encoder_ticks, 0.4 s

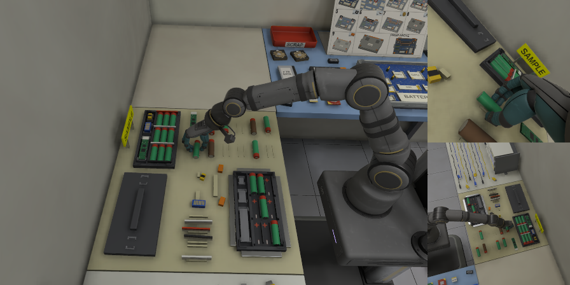R joints 32 30 19 89 -1 27 -15, 592 -122 815, 0 0 -100, 100 -5 0, 21, tips 13 23 105, 20 57 105, 6 56 106. Torso joints 382. Base. Camera 566 480 1558, -3 -64 -76, -100 0 4
2409,2385,2267,3063,2040,2350,1881,21,13,23,105,20,57,105,6,56,106,382,0,0,2048

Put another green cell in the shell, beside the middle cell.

2409,2385,2267,3063,2040,2350,1881,0,13,26,104,20,49,105,6,53,105,382,0,0,2048
